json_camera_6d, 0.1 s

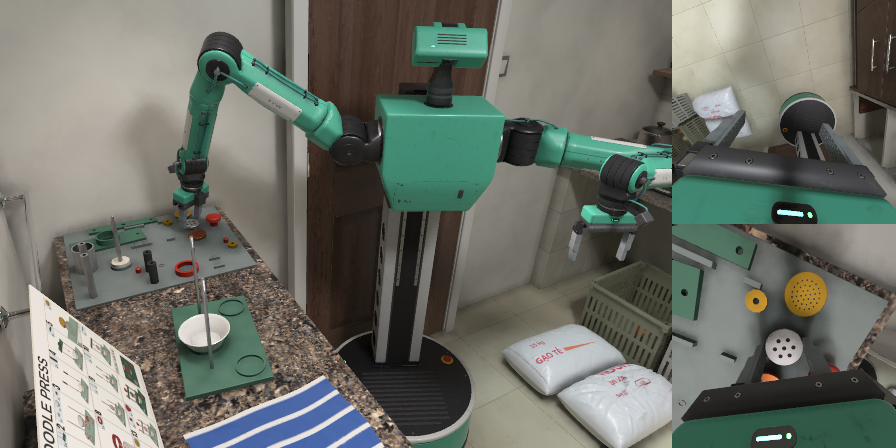R -460 -11 1632, -19 82 54, 47 -41 78, 54. L 618 73 1227, -3 88 48, -100 0 -8, 110. Base. Camera 814, 3 -88 -47
{"right": {"position": [-0.460, -0.011, 1.632], "rotation": [-0.865, -0.400, 0.304, 0.465, -0.410, 0.784], "gripper": 0.054}, "left": {"position": [0.618, 0.073, 1.227], "rotation": [0.068, 0.478, -0.876, -0.997, 0.003, -0.076], "gripper": 0.110}, "base": [0.000, 0.000, 0.000]}

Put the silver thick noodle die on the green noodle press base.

{"right": {"position": [-0.460, -0.021, 1.628], "rotation": [-0.865, -0.400, 0.304, 0.465, -0.410, 0.785], "gripper": 0.044}, "left": {"position": [0.618, 0.073, 1.227], "rotation": [0.068, 0.477, -0.876, -0.997, 0.003, -0.076], "gripper": 0.110}, "base": [0.000, 0.000, 0.000]}
